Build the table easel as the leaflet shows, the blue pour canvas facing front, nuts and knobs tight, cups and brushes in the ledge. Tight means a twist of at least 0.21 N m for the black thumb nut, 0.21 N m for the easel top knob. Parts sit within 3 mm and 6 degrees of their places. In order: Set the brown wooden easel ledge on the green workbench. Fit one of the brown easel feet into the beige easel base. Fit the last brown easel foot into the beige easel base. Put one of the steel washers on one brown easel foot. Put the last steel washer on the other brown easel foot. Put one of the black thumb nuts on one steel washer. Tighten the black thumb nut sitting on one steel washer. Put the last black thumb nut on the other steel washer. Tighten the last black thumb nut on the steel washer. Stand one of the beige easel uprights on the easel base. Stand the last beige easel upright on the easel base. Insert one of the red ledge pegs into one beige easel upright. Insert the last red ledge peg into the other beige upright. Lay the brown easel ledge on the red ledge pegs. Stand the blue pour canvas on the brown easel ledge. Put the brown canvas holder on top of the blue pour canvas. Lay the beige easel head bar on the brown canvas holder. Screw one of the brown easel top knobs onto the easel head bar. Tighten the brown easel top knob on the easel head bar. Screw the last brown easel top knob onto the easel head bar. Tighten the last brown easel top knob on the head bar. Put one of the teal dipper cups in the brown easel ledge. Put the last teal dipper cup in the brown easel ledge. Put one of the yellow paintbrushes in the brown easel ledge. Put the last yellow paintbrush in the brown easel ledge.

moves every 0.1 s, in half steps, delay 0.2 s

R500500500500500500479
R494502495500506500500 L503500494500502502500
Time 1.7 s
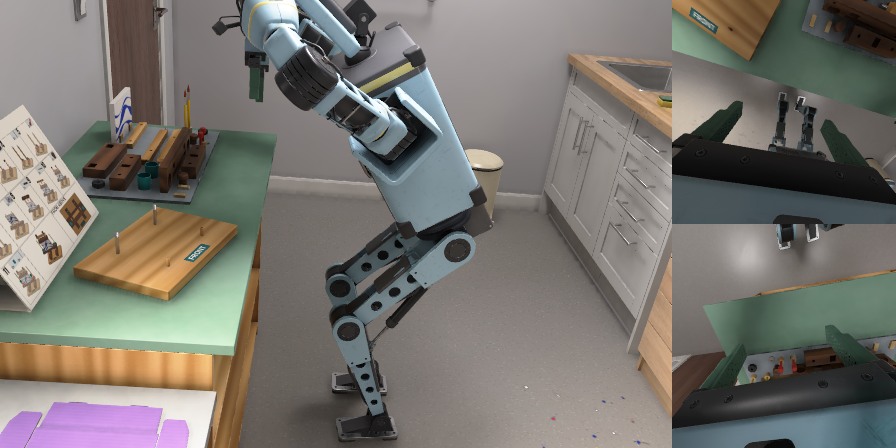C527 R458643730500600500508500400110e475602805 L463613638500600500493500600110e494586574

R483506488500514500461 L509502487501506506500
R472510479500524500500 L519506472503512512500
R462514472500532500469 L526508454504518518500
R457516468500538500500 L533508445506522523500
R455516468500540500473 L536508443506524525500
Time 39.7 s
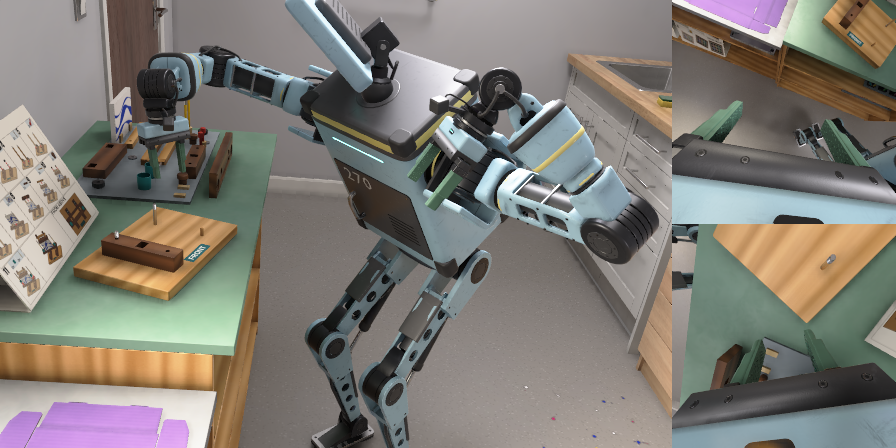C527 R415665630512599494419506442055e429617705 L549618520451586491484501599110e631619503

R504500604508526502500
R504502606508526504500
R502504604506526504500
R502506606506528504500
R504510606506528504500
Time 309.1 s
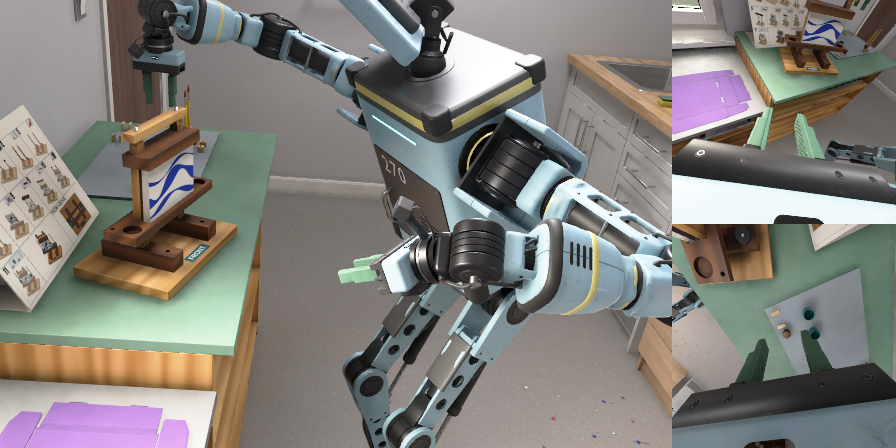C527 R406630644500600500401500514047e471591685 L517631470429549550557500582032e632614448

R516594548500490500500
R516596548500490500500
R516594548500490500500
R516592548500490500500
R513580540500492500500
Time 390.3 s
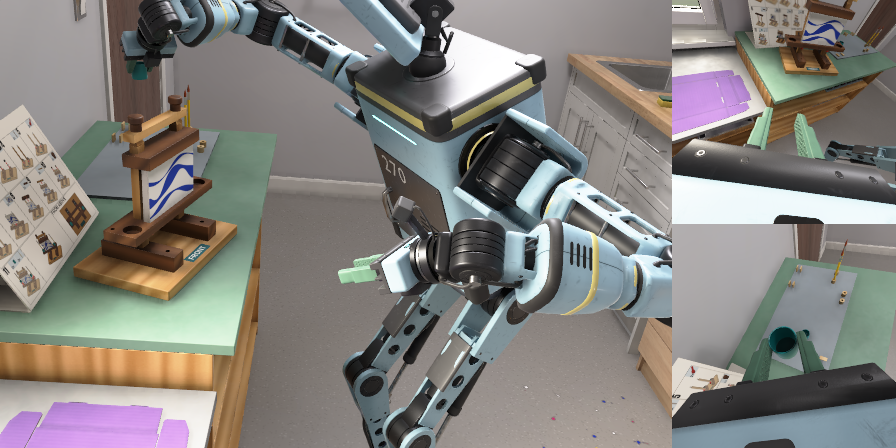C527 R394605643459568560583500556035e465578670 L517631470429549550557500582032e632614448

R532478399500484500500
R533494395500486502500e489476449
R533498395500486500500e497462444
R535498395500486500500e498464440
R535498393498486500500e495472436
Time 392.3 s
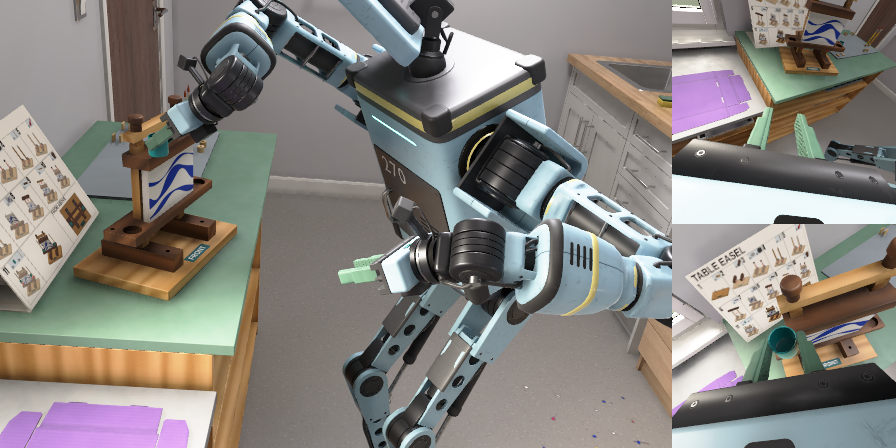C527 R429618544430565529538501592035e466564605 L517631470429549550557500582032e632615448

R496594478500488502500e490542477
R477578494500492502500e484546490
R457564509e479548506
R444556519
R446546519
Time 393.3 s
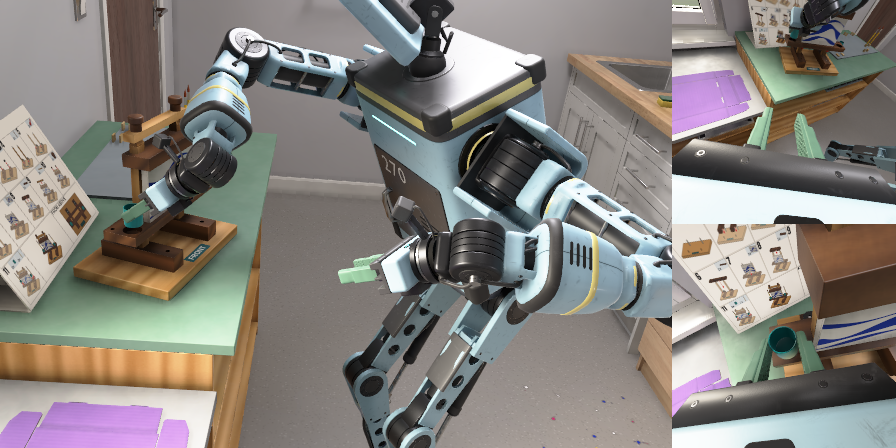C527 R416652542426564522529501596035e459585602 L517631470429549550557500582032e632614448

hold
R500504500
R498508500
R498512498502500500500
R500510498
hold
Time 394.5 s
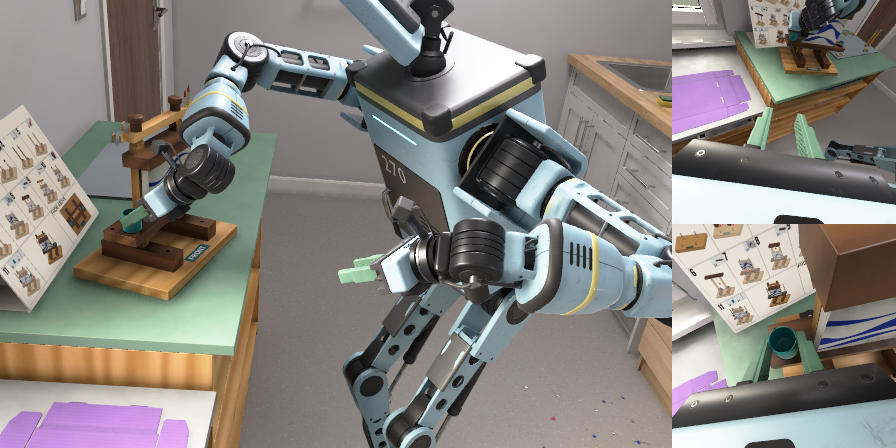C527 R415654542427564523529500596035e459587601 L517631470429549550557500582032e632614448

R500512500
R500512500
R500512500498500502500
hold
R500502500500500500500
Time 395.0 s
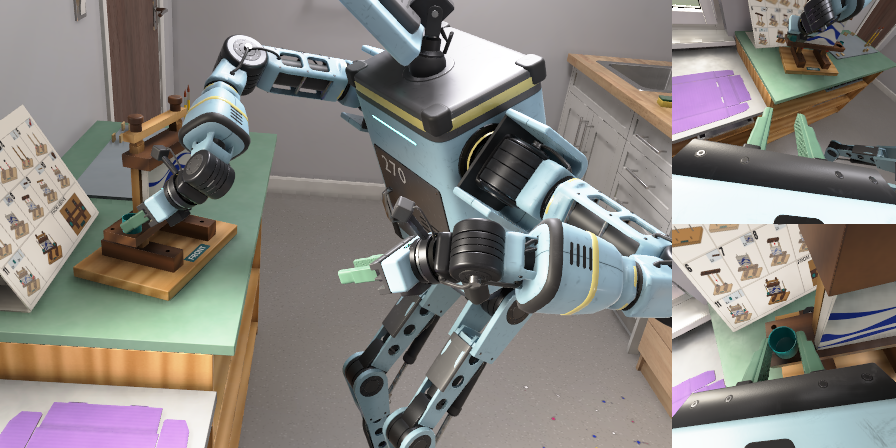C527 R415657542426564523529500596035e458589601 L517631470429549550557500582032e632614448

R500500500
hold
R500500500500500500510
R500500500500500500508
hold
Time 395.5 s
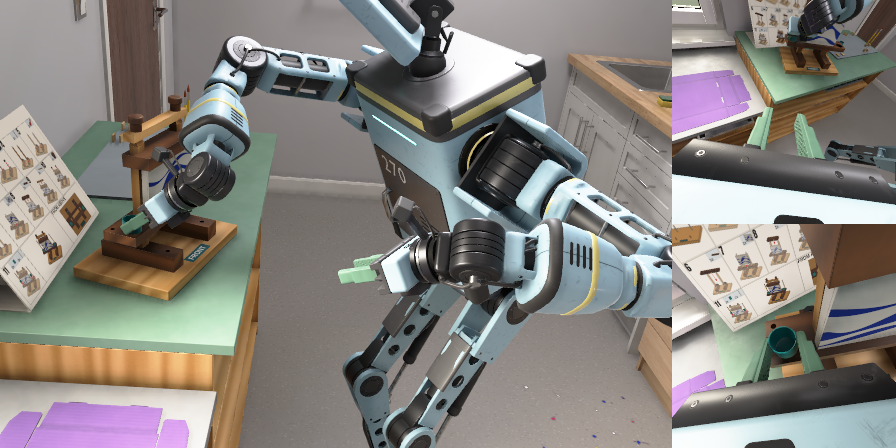C527 R415658542426564522529501596037e458589600 L517631470429549550557500582032e632614448

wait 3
R510492496
R523482492
R538466487
R550456484
R556450483
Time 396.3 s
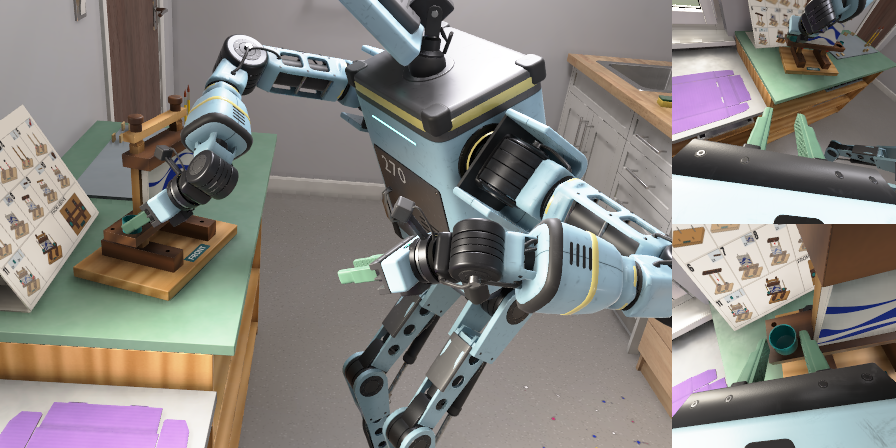C527 R417656541426564522529501596043e459588600 L517631470429549550557500582032e632614448

R553446487500500500503
R534432509498494502500e510446521
R515418530497490505500
R504406546497488507500
R500406551497486507504
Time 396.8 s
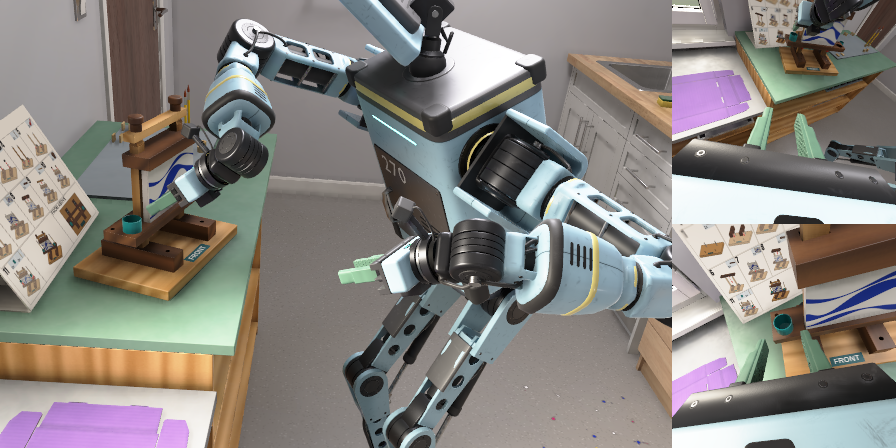C527 R430642539425563521527501596046e462578600 L517631470429549550557500582032e632614448

R496402551497486507500
R496402551497488507500
R497404553497488509500e520452586
R495408558497486509500e524458593
R489422569499488504500e517480603
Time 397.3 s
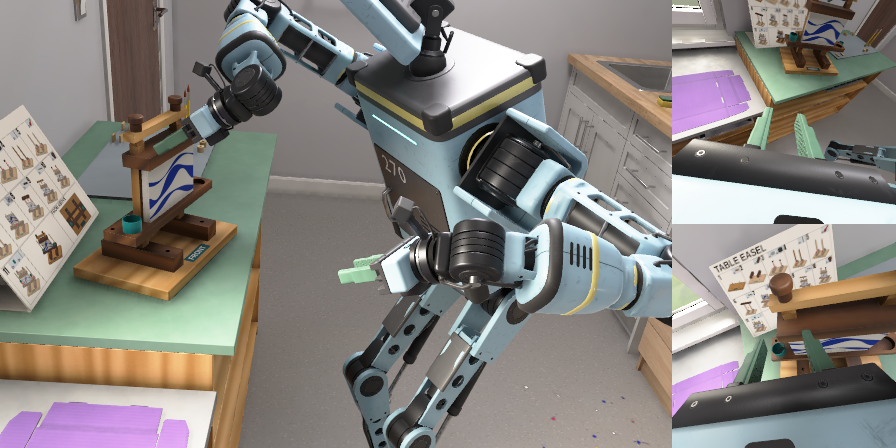C527 R430616552419558509515506599050e463563622 L517631470429549550557500582032e632614448

R481440582500492500503e504510611
R471474596503498493500e499532606
R465502603506504487500e504534595
R463522604508508485500e508534584
R462528602508508485500e505546578
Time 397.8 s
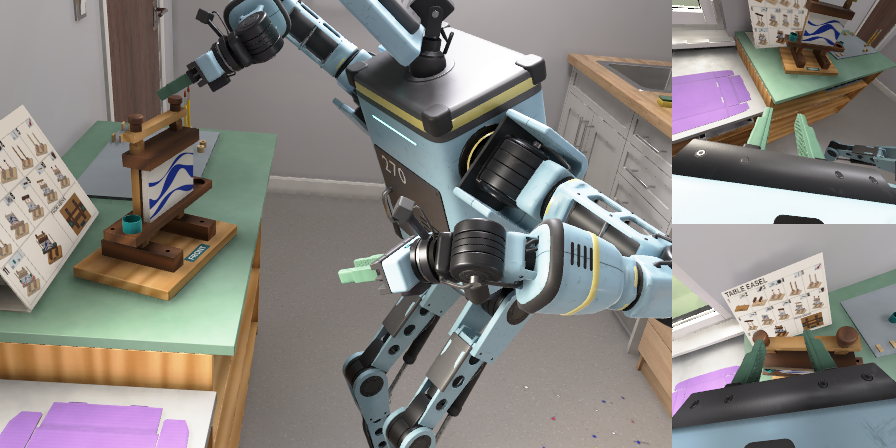C527 R425598573418557501506507600053e465560650 L518631470429549550557500582032e632615448

R462536602508508485500e504558574
R460534602506508485500
R460534602506508485500
R464532599506508487500
R466538599508508487500
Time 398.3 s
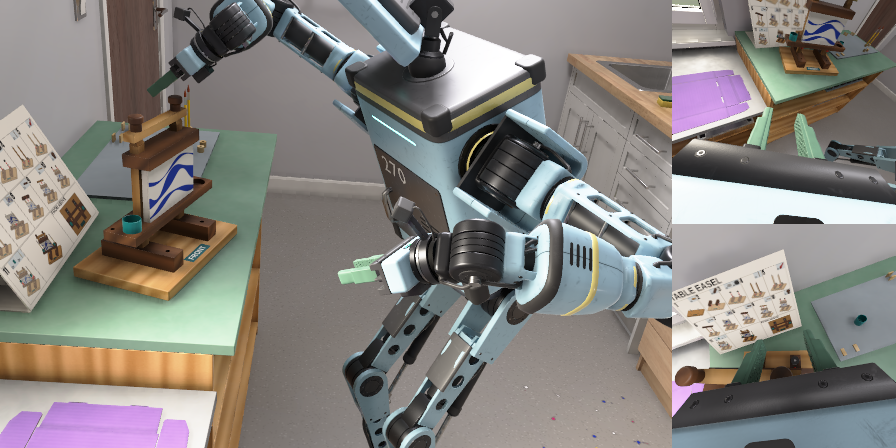C527 R414605600427568511513499599053e467573671 L517631470429549550557500582032e632615448

R468546599508508485500e524534549
R471556592504502487500e529538550
R476562587499496492500
R483572582497494496500
R486576575495492497500
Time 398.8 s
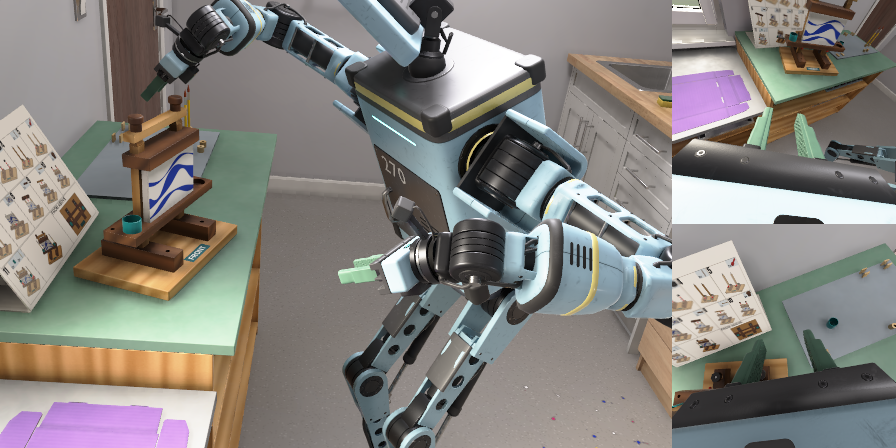C527 R404616626437575518518491598053e473584686 L517631470429549550557500582032e632615448

R488582571495492497500
R490584571495492497500
R490582571495490497500
R490582573495490497500
R492582570495492497500
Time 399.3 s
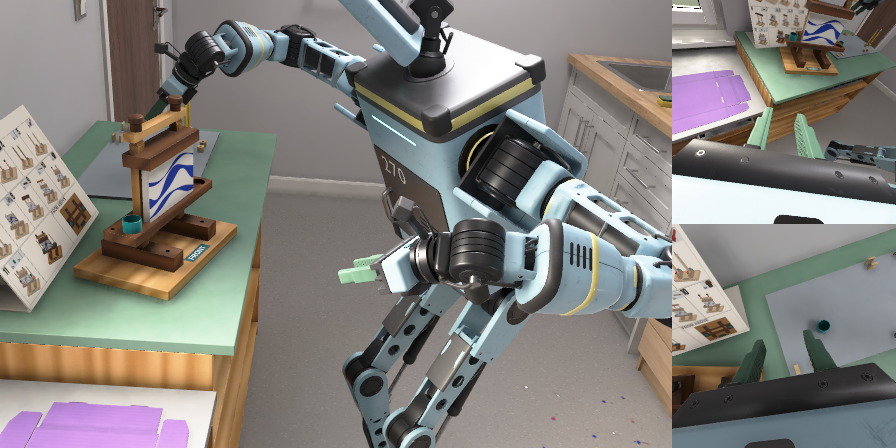C527 R400637647439579511511494599053e484599699 L517631470429549550557500582032e632615448

R492582570495492497500
R490582573495490497500
R490580571496492499500
R490572559498494498500
R489562544498494498500
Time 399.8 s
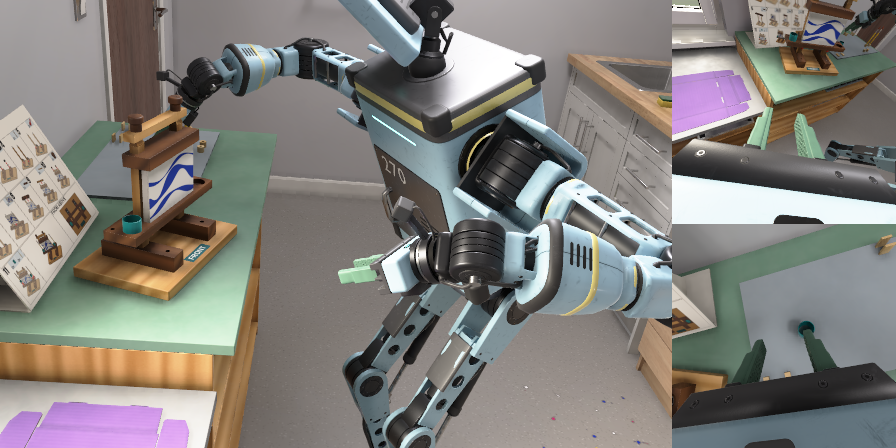C527 R396659666442581503502498600053e495607706 L517631470429549550557500582032e632615448

R489544522
R489532510
R492516501
hold
hold
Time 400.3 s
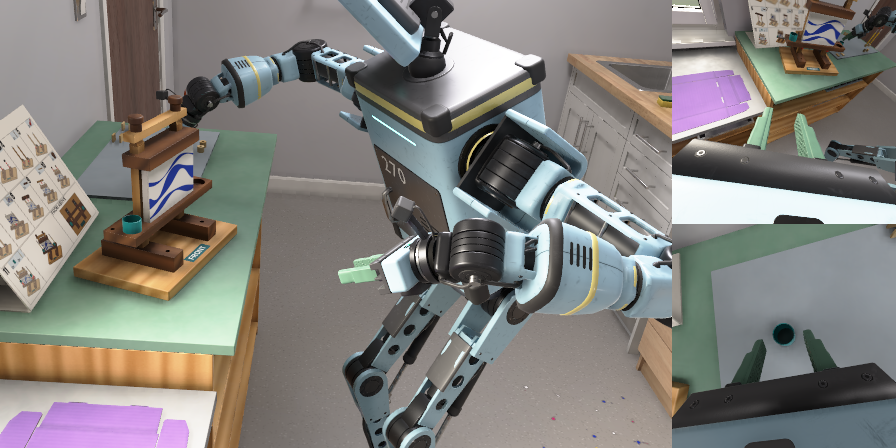C527 R393674676442582499498500600053e494608705 L517631470429549550557500582032e632615448

hold
R497510496
R493520495
R488528498
R486530500500502500500
R488528500
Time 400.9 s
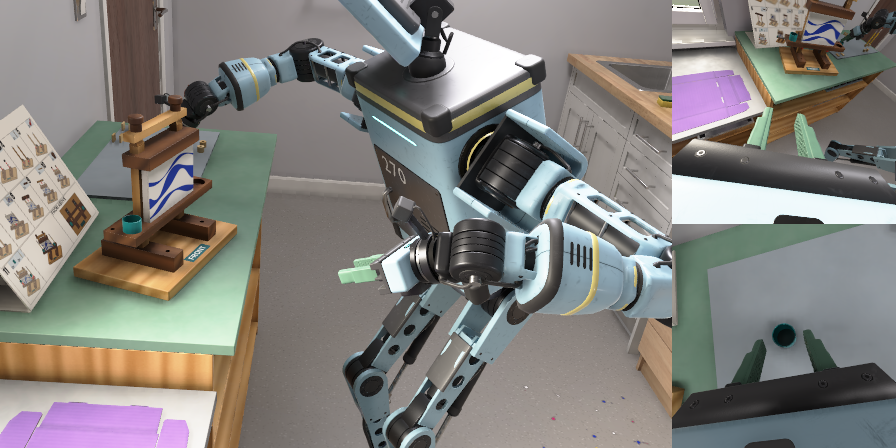C527 R392677675443582499498500600053e492607704 L518631470429549550557500582032e632615448

R490522502
R494514501
hold
hold
R502500502500500500495
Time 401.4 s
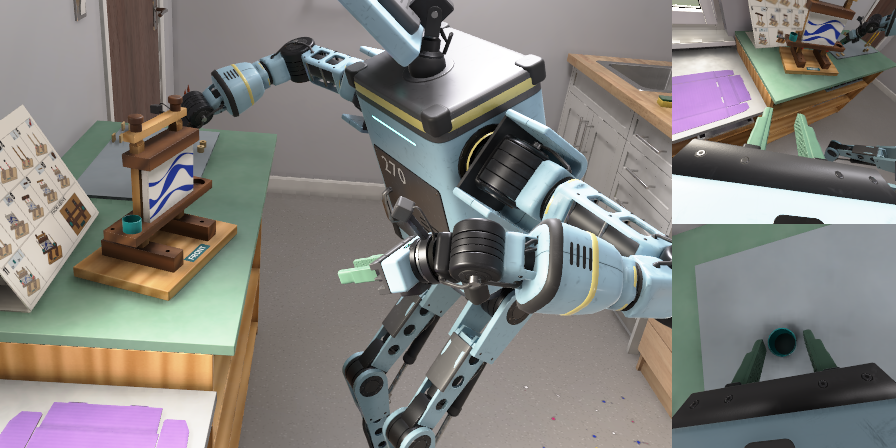C527 R389684675443582499499500600053e487607701 L517631470429549550557500582032e632615448

hold
R500500500500500500495
hold
R500500500500500500495
R500500500
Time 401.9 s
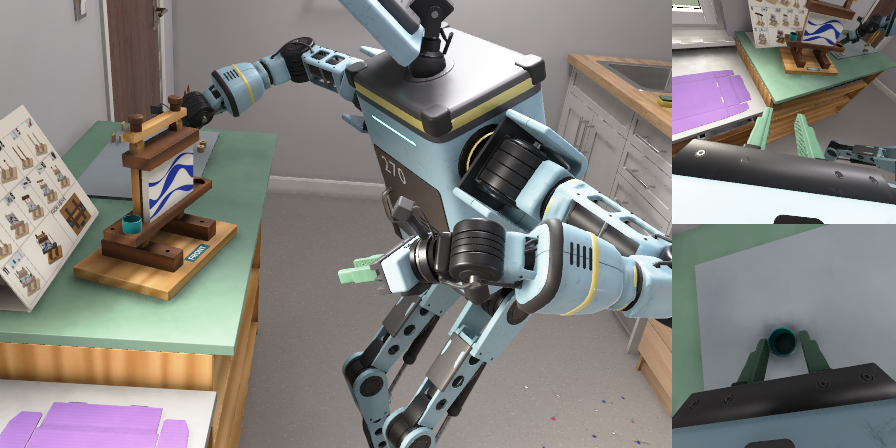C527 R390684675443582499499500600043e488607702 L517631470429549550557500582032e632615448

R500500500500500500495
hold
R500500500500500500495
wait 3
R500488500
R500472500
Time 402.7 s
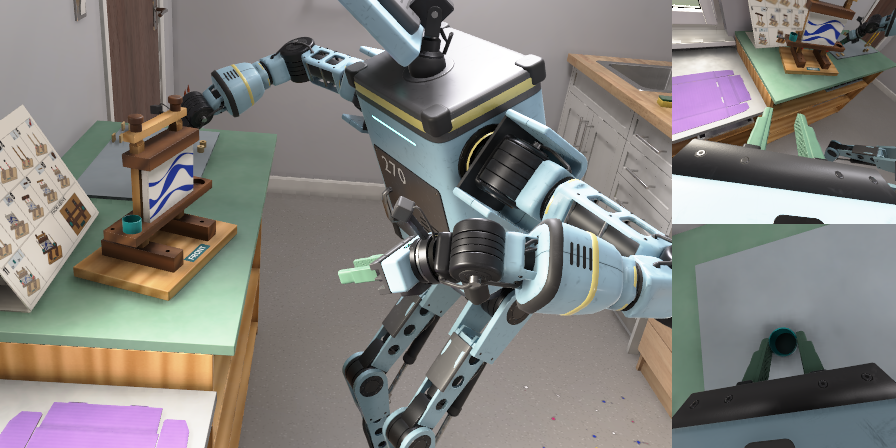C527 R390684675443582499499500600035e488607701 L517631470429549550557500582032e632615448

R500458498
R503446495
R506428489
R510412484
R511402482
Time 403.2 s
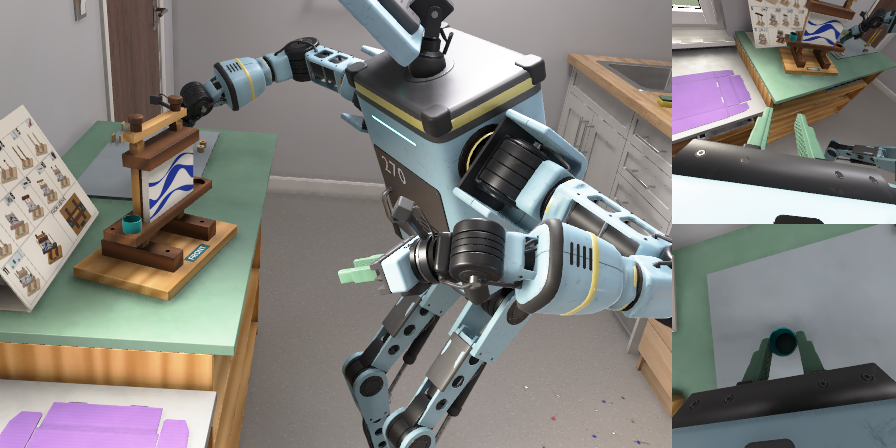C527 R390675675443582499499500600035e490607703 L517631470429549550557500582032e632615448

R511398480
R511396478500502500500
R511394478
R512396478
R517398471
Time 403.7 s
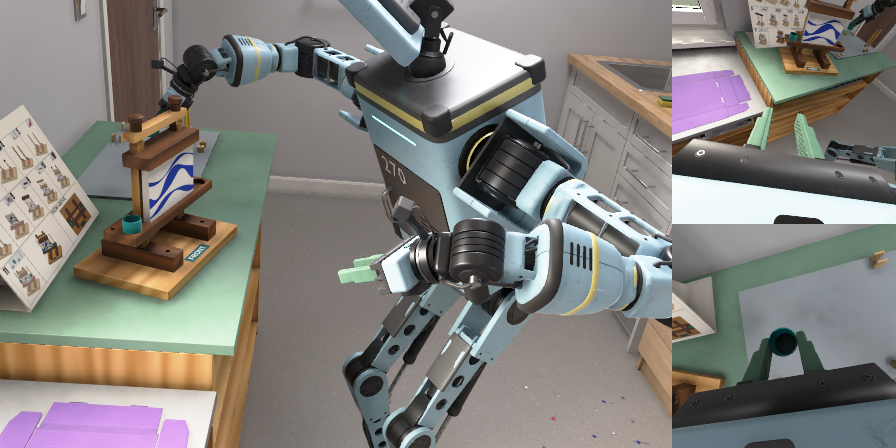C527 R393649670442582500499500600035e494606706 L517631470429549550557500582032e632615448

R525410457500502500500
R534424439
R544450426
R551470414500502498500
R554488408
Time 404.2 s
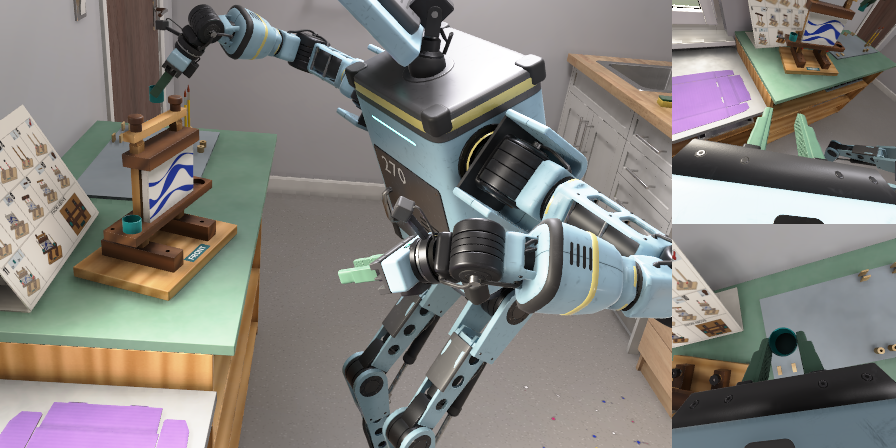C527 R399624660442581500501500600035e492602704 L517631470429549550557500582032e632615448

R555498406
R555502408500500500500e472478476
R555502408500502500500e467472471
R556508408e462468466
R554520410
